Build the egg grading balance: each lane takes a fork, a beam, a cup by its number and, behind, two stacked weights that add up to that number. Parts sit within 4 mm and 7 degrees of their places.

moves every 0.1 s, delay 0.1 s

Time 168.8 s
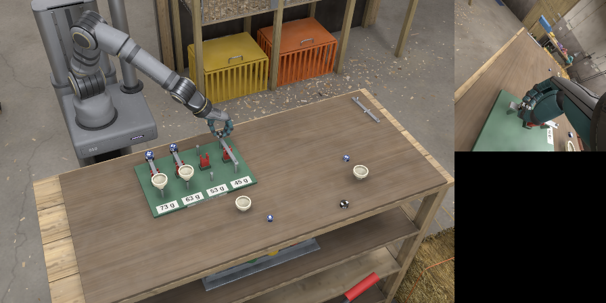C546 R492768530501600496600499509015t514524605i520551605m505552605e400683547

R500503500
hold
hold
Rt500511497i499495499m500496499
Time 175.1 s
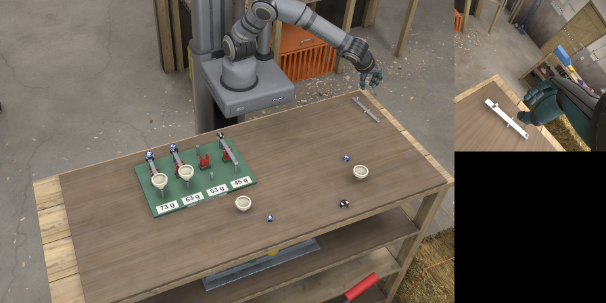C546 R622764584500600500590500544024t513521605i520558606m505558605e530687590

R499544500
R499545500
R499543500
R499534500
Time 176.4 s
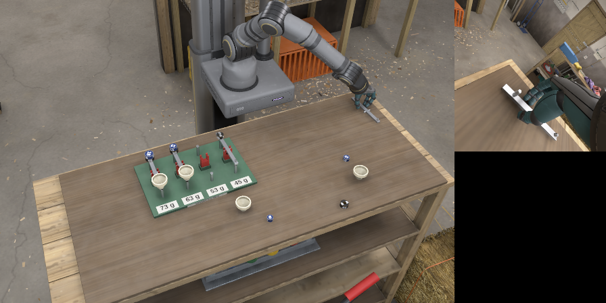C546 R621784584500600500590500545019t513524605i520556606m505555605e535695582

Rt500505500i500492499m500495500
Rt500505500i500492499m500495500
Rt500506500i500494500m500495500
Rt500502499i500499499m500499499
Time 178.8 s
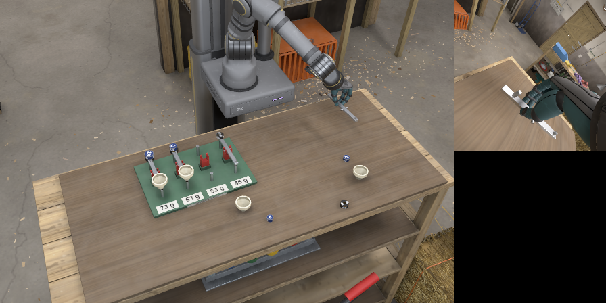C546 R584760554501600500590499543007t512529604i520548605m506549605e512683592

R421500455
R419500457500501501500
R418500459
R418500461500502500500
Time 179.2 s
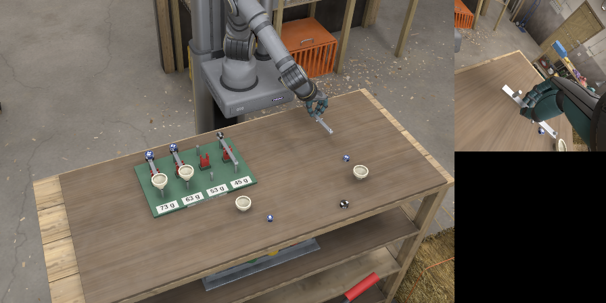C546 R563760542500600500591500542007t512530604i520548605m506549605e505683591

R417500464
R417500467
R418500470500501501500
R419500472500501501500
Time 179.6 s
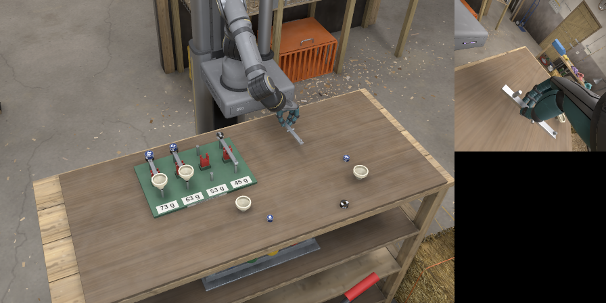C546 R539760531501600500591500541007t512530604i520548605m506549605e498685588

R420500474
R422500477
R424500479500501501500
R426500481t504519492m499491495
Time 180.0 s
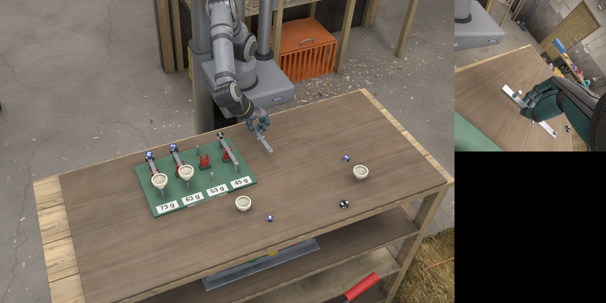C546 R515760524500600500592500540007t512530604i520548605m506549605e491690584

R428500482500502501500
R430500484
R433501485
R441505488500501500500
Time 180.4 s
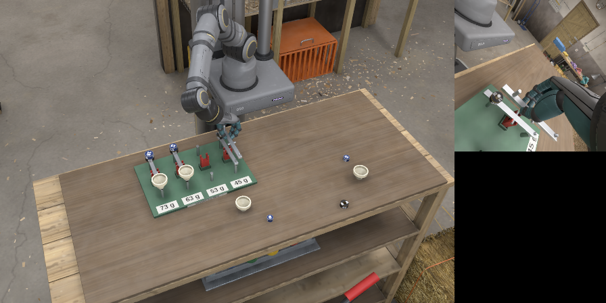C546 R493760518500600500592500539007t513530604i520549605m505549605e484697579

R451510490
R467514493
R480515496t502518493m499492496
hold
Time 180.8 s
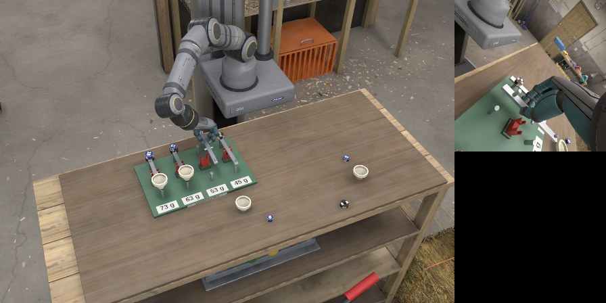C546 R478763515500600500593500538007t513530604i520549605m505549605e479704575

hold
R499502500
hold
hold
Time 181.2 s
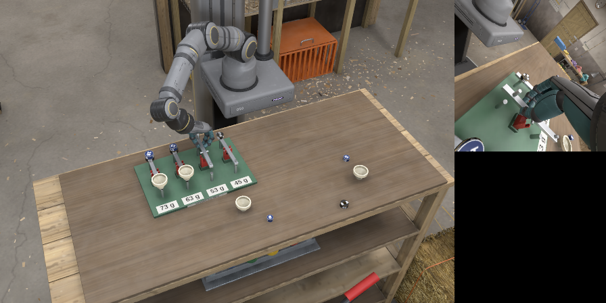C546 R477765515500600500593500538007t513530604i520549605m505549605e478705575

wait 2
R500501499500498500500
R499503498500495500500
R499506498t501518493m500492497
R499507499
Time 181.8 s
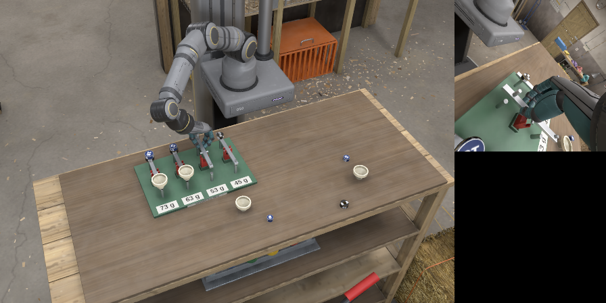C546 R477766515500600500592500540007t513530604i520549605m505549605e478706574

R500508500
R500507500
R500508500
R500508500
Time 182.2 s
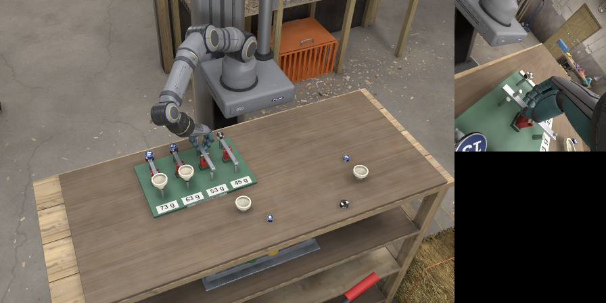C546 R476769514500600500591500542007t512530604i520549605m505549605e478707573

R500508500
R500507500
hold
hold
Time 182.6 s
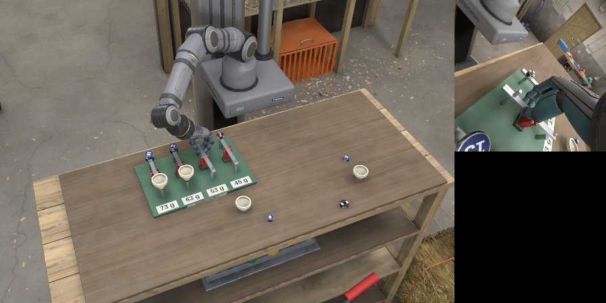C546 R476771515500600500591500542007t512530604i520549605m505549605e478708573

hold
Rt501514495i499492497m500493496
R501500500t500506499i500497499m500497499
Rt500499500i500501500m500501500
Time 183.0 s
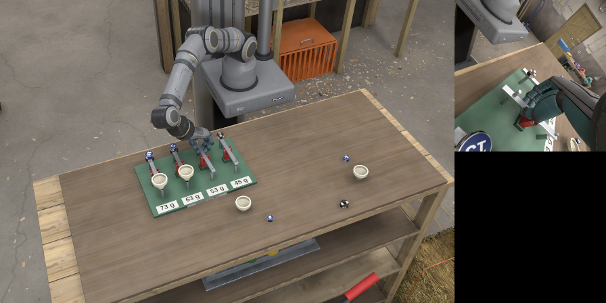C546 R476771515500600500591500542007t512529604i520549605m505549605e478708573

R500499500i500502500m500502500
Rt500499499i499502500m500502500
R500498499t500499499i500503500m500503500
R503492498t500495500i500505500m500505500
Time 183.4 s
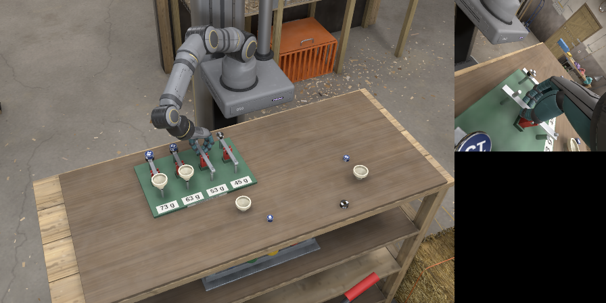C546 R476771515500600500591500542012t512527604i519551605m505552605e478708573

R508484497501503500500t500493500i500506500m500506500
R523478491500509500500t501495500i500505500
R540476484500516500500t501498500i500502500m500502500
R558482476500524500500t501494500i500506500m500506500
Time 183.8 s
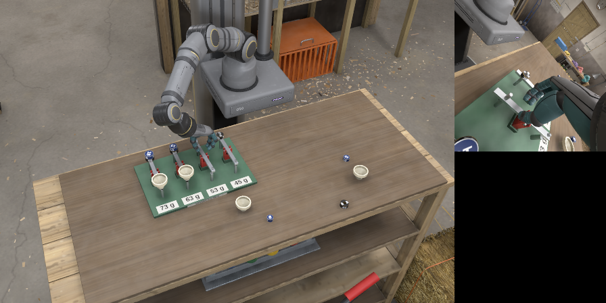C546 R481766512500600500593500536023t513522604i520557605m505557605e480705574

R571489471500529500500t500494500i500507500m500507500
R579495468500532499500t500494500m500506500
R582498467500534499500
R584499467500535499500
